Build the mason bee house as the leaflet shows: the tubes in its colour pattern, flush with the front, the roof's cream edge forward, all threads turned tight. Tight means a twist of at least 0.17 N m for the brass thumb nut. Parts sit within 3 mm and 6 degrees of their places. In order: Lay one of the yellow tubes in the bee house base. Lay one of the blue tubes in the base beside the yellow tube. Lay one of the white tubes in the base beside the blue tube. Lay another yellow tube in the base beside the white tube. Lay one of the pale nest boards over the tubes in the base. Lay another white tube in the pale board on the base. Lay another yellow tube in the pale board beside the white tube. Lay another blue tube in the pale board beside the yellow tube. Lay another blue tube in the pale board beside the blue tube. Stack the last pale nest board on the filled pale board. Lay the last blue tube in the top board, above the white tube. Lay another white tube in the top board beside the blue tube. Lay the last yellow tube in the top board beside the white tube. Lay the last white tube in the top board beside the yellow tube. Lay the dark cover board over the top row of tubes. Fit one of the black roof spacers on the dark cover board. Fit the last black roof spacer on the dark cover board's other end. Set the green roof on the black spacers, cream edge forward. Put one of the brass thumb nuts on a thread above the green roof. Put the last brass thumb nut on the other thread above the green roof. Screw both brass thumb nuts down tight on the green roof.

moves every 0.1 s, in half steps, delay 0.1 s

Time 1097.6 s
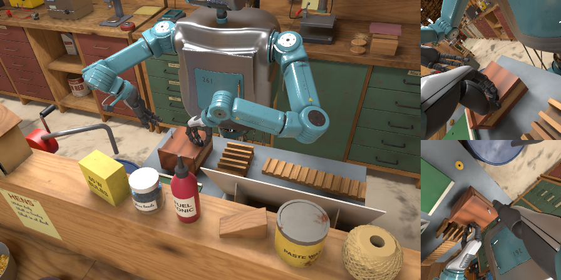C540 R454660469593532483483581556029t555604574i527644597m504653602e388649524 L483691467500600500583500445024t515473624i524436625m506433625e570663447

Li500497500
Lm500501500
hold
hold
R500498502 L500484500t500504500i500493500m500496500
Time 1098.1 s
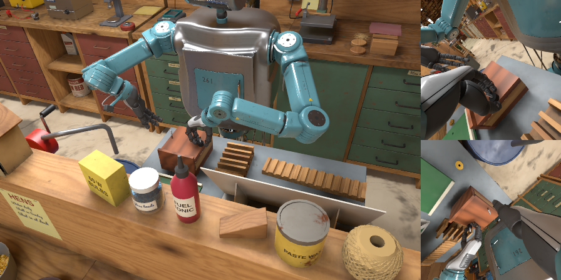C540 R454660469593532483483581556029t555604574i527644597m504653602e388649524 L483691467500600500583500445025t515473624i524433625m506433625e570663447

R497496504e493488507 L500462500i500492500m500495500
R497494508e490482510 L505438497t500504500i500495500
R496494510e490482512 L514426492i500500501
R496492511e489484514 L541448472502496498500i500502500
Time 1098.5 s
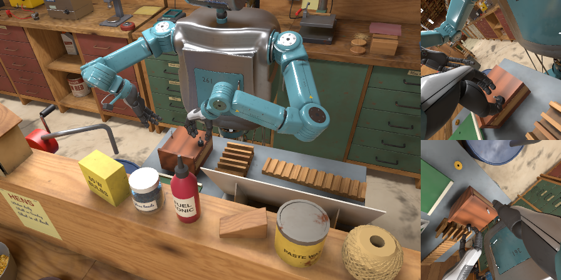C540 R453659470593531483483581556029t555604574i527644597m504653602e386646526 L484679466500600499583500445035t515477624i524427625m506429625e569657445

R494490513e489484514 L570486455502492498500
R493488515e487482518 L586512446500492500500
R493486519e486484520 L587522444500492500500
R490484521 L585524443500490500500
